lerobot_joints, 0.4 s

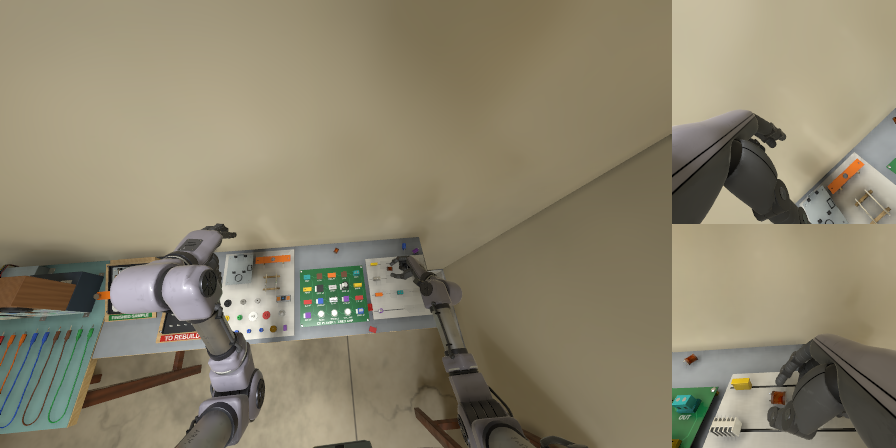R joints -10 13 89 46 -40 13, 421 -257 49, 9 63 -77, 96 -27 -11, 15, tips 15 26 124, 22 67 125, 5 44 75, -11 40 66, -27 38 59. L joints 8 -1 139 2 -106 -9, 427 265 373, 7 6 -100, -99 15 -5, 96, tips 15 12 123, 26 -105 124, 5 -106 125, -16 -106 122, -40 -102 103. Torso joints 738. Base. Head -6 64. Camera 221 -6 930, 43 -4 -90, -10 -100 0
{"right_j1.pos": -10.4, "right_j2.pos": 13.1, "right_j3.pos": 88.8, "right_j4.pos": 45.6, "right_j5.pos": -39.5, "right_j6.pos": 13.1, "right_grip.pos": 16, "right_thumb_x.pos": 14.9, "right_thumb_y.pos": 25.7, "right_thumb_z.pos": 124.1, "right_index_x.pos": 22.3, "right_index_y.pos": 67.5, "right_index_z.pos": 125.3, "right_middle_x.pos": 5.0, "right_middle_y.pos": 43.8, "right_middle_z.pos": 74.5, "right_ring_x.pos": -11.3, "right_ring_y.pos": 39.6, "right_ring_z.pos": 66.1, "right_little_x.pos": -27.1, "right_little_y.pos": 37.8, "right_little_z.pos": 59.3, "left_j1.pos": 7.9, "left_j2.pos": -0.9, "left_j3.pos": 138.8, "left_j4.pos": 1.7, "left_j5.pos": -106.4, "left_j6.pos": -9.2, "left_grip.pos": 100, "left_thumb_x.pos": 15.0, "left_thumb_y.pos": 12.2, "left_thumb_z.pos": 123.0, "left_index_x.pos": 25.9, "left_index_y.pos": -105.4, "left_index_z.pos": 124.4, "left_middle_x.pos": 5.0, "left_middle_y.pos": -106.2, "left_middle_z.pos": 125.3, "left_ring_x.pos": -16.1, "left_ring_y.pos": -106.3, "left_ring_z.pos": 121.7, "left_little_x.pos": -39.7, "left_little_y.pos": -101.9, "left_little_z.pos": 103.2, "t1.pos": 738.0, "forward.pos": 0.0, "left.pos": 0.0, "turn_left.pos": 0.0, "pan.pos": -5.7, "tilt.pos": 64.3}

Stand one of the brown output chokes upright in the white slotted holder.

{"right_j1.pos": -7.5, "right_j2.pos": 13.0, "right_j3.pos": 83.7, "right_j4.pos": 48.3, "right_j5.pos": -38.9, "right_j6.pos": 10.0, "right_grip.pos": 16, "right_thumb_x.pos": 15.0, "right_thumb_y.pos": 25.3, "right_thumb_z.pos": 124.2, "right_index_x.pos": 21.9, "right_index_y.pos": 67.1, "right_index_z.pos": 125.0, "right_middle_x.pos": 5.0, "right_middle_y.pos": 43.9, "right_middle_z.pos": 74.8, "right_ring_x.pos": -11.2, "right_ring_y.pos": 40.4, "right_ring_z.pos": 66.1, "right_little_x.pos": -27.3, "right_little_y.pos": 37.7, "right_little_z.pos": 59.4, "left_j1.pos": 7.9, "left_j2.pos": -1.0, "left_j3.pos": 138.8, "left_j4.pos": 1.7, "left_j5.pos": -106.4, "left_j6.pos": -9.2, "left_grip.pos": 100, "left_thumb_x.pos": 15.0, "left_thumb_y.pos": 11.9, "left_thumb_z.pos": 123.1, "left_index_x.pos": 25.9, "left_index_y.pos": -105.4, "left_index_z.pos": 124.4, "left_middle_x.pos": 5.0, "left_middle_y.pos": -106.2, "left_middle_z.pos": 125.3, "left_ring_x.pos": -16.1, "left_ring_y.pos": -106.3, "left_ring_z.pos": 121.7, "left_little_x.pos": -39.5, "left_little_y.pos": -102.2, "left_little_z.pos": 103.5, "t1.pos": 738.0, "forward.pos": -0.1, "left.pos": 0.0, "turn_left.pos": 0.0, "pan.pos": -5.7, "tilt.pos": 64.3}
